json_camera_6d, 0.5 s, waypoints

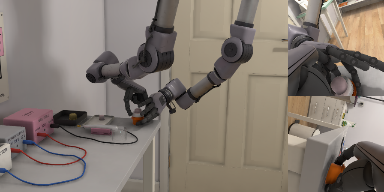R -27 86 1528, -90 43 -5, 14 19 -97, 68, tips 20 36 125, 24 86 126, 5 153 102, -20 145 97, -43 116 92. L -24 61 1514, 8 100 3, -93 8 -35, 28, tips 14 -16 124, 23 -74 125, 5 -45 63, -12 -43 56, -28 -40 51. Base. Camera 455, 0 -97 -23
{"right": {"position": [-0.027, 0.086, 1.528], "rotation": [0.406, 0.883, 0.233, 0.141, 0.191, -0.971], "gripper": 0.068, "thumb": [0.020, 0.036, 0.125], "index": [0.024, 0.086, 0.126], "middle": [0.005, 0.153, 0.102], "ring": [-0.020, 0.145, 0.097], "little": [-0.043, 0.116, 0.092]}, "left": {"position": [-0.024, 0.061, 1.514], "rotation": [0.348, 0.006, -0.938, -0.935, 0.083, -0.346], "gripper": 0.028, "thumb": [0.014, -0.016, 0.124], "index": [0.023, -0.074, 0.125], "middle": [0.005, -0.045, 0.063], "ring": [-0.012, -0.043, 0.056], "little": [-0.028, -0.040, 0.051]}, "base": [0.000, 0.000, 0.000]}

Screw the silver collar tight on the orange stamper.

{"right": {"position": [-0.027, 0.087, 1.528], "rotation": [0.409, 0.882, 0.233, 0.143, 0.190, -0.971], "gripper": 0.053, "thumb": [0.022, 0.055, 0.119], "index": [0.022, 0.066, 0.124], "middle": [0.005, 0.152, 0.102], "ring": [-0.020, 0.145, 0.097], "little": [-0.043, 0.117, 0.091]}, "left": {"position": [-0.027, 0.062, 1.511], "rotation": [0.974, -0.183, -0.131, -0.088, 0.227, -0.970], "gripper": 0.031, "thumb": [0.015, -0.014, 0.124], "index": [0.023, -0.077, 0.125], "middle": [0.005, -0.044, 0.071], "ring": [-0.012, -0.041, 0.062], "little": [-0.027, -0.038, 0.058]}, "base": [0.000, 0.000, 0.000]}
